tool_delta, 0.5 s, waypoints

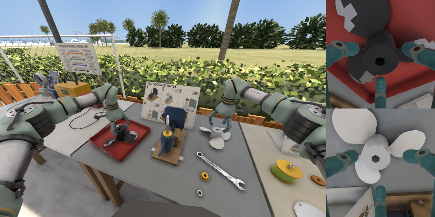R 334 416 493, 0 100 0, -81 0 -59, 70, tips 0 -43 145, 37 22 145, -38 22 145. L -270 452 504, 0 100 0, -85 0 53, 67, tips 0 42 145, 36 -21 144, -36 -21 145. Base. Camera 535, 0 52 85, 100 0 0

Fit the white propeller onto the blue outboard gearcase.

R492494549500499561499t500500500i499500501m500500500 L555457393500500500477t500495494i490506488m509506488 B500500500
